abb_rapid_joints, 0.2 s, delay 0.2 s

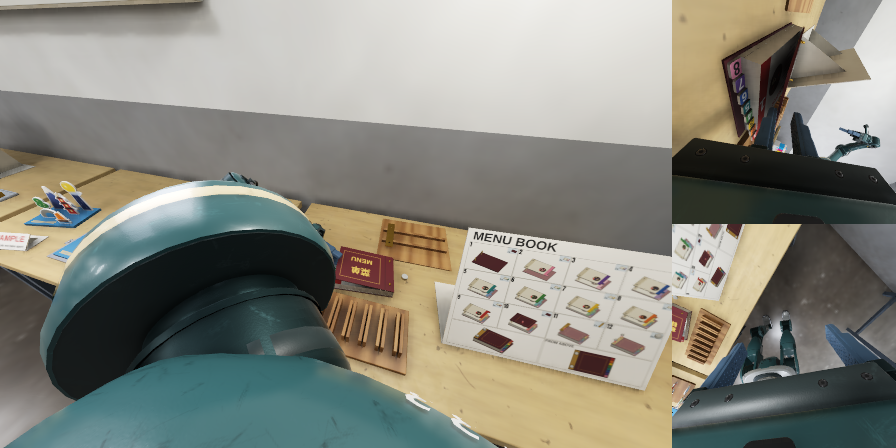R joints 139 43 -108 106 -52 97 -121, 375 -182 457, 0 0 -100, 0 -100 0, 110. L joints 24 73 -82 50 12 89 -48, 320 476 63, 42 -88 -23, 18 -16 97, 21. Torso joints 484. Base. Head 59 40. Camera 73 73 601, 40 65 -64, 86 -52 0
T_ROB_R: MoveAbsJ [139.4,43.4,-108.4,106.1,-52.0,97.2,-120.7], vmax, fine, tool0;
T_ROB_R: g_MoveTo 110.0;
T_ROB_L: MoveAbsJ [23.8,73.0,-81.6,49.5,11.5,88.8,-47.9], vmax, fine, tool0;
T_ROB_L: g_MoveTo 21.3;
Set_torso [483.5];
Set_base [0.0,0.0,0.0];
Set_head [58.8,40.1];

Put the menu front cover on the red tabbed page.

T_ROB_L: MoveAbsJ [30.0,81.6,-83.0,63.9,-1.3,72.3,-34.6], vmax, fine, tool0;
T_ROB_L: g_MoveTo 27.4;
Set_head [58.7,40.1];
